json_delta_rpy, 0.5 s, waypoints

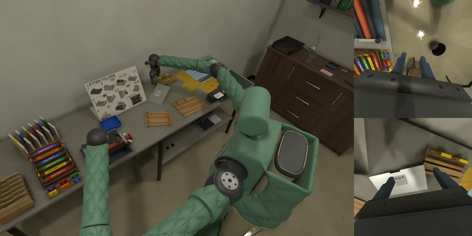R 942 -527 912, 1 -13 -99, 16 -98 13, 102. L 612 405 1105, -1 0 -100, -85 53 1, 36. Base. Camera 107 756 2052, 29 -63 -72, -86 -50 9

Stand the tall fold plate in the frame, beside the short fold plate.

{"right": {"position": {"x": 0.3, "y": -3.5, "z": -76.4}, "rotation": {"roll": -0.7, "pitch": 1.5, "yaw": 0.0}}, "left": {"position": {"x": -0.1, "y": 0.6, "z": -0.2}}}
